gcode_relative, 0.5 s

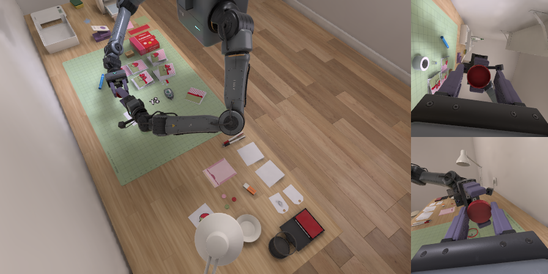R 469 -2 208, 18 98 1, 98 -18 2, 44. L 474 19 208, 17 -99 0, -2 0 100, 60. Base. Camera 579 879 1066, -30 -46 -84, -84 54 1

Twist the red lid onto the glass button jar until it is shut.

T1 G91 G1 X-3.0 Y15.8 Z-4.7 A-10.1 B-1.5 C0.6 S30.0
T2 G91 G1 X-18.4 Y57.3 Z-8.5 A5.0 B-12.7 C4.6 S68.3
